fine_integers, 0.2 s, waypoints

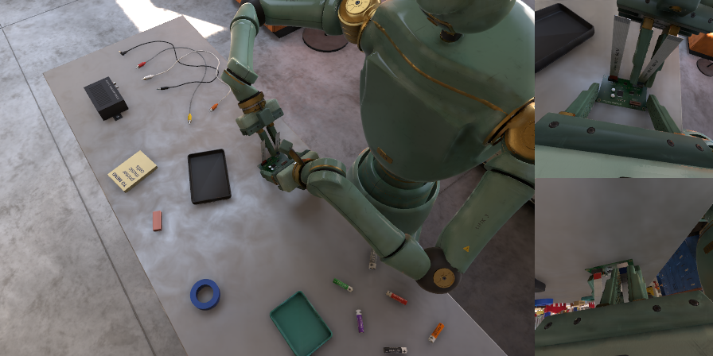R 440 -154 876, -4 68 -73, -100 -5 0, 12. L 460 -116 866, 5 -76 -65, -100 -6 0, 79. Camera 749 278 1614, -28 -43 -86, -82 57 -2
44012,-15356,87610,-18343,17422,7252,1243,45997,-11565,86567,17680,-16560,8169,7907

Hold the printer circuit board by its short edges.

43998,-15375,87581,-18348,17437,7260,798,45901,-11645,86339,17636,-16497,8151,7320
